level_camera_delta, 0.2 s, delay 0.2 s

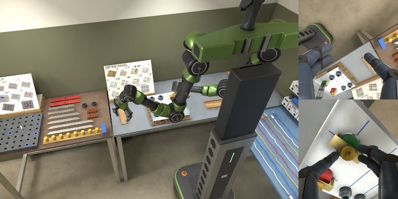R 226 1307 1352, -1 100 -3, -55 -3 -84, 37, tips 0 -27 146, 12 26 146, -12 27 147. L -184 1044 970, 0 100 0, -89 0 46, 64, tips 0 41 145, 12 -40 146, -12 -40 146. Base. Camera 1423, -1 68 73, 100 2 0

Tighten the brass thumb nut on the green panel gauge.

R499500502503379502501t500500500i500500500m500500500 L500500500500500500501t500500500i500500500m500500500 B500500500
